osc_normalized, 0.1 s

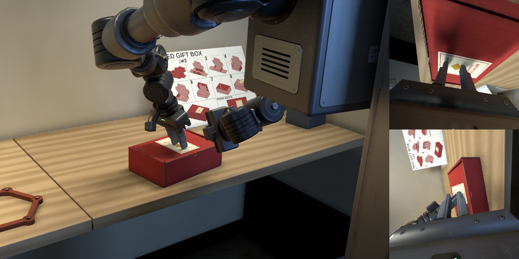R 535 5 147, 90 -12 -43, -44 -14 -89, 14. L 632 49 91, 16 -40 -90, 95 31 3, 28. Base. Camera -523 616 590, 83 -44 -33, -46 -89 4

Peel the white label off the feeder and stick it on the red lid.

[0.005, 0.003, -0.006, 0.000, 0.000, 0.000, 0.74, 0.000, 0.000, 0.000, 0.000, 0.000, 0.000, 0.49, 0.000, 0.000, 0.000]
